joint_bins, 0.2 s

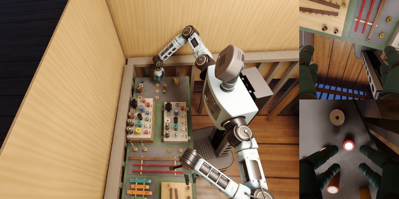R joints 52 95 -88 101 -94 55 -38, 322 -506 869, 0 0 -100, -70 -72 0, 34, tips 19 -25 131, 19 25 131, -19 26 131, -19 -25 131. L joints 103 85 -88 133 -79 100 -41, 340 299 1119, 0 0 -100, 0 -100 0, 112, tips 19 66 131, 19 -66 131, -19 -66 131, -19 66 131. Torso joints 782. Base. Camera 447 482 2176, 0 -53 -85, -97 19 -12

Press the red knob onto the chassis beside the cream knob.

128 128 128 129 128 128 129 78 128 128 128 128 128 128 128 128 128 128 128 128 128 128 128 128 128 128 128 255 128 128 128 128 128 128 128 128 128 128 128 128 128 128 128 128
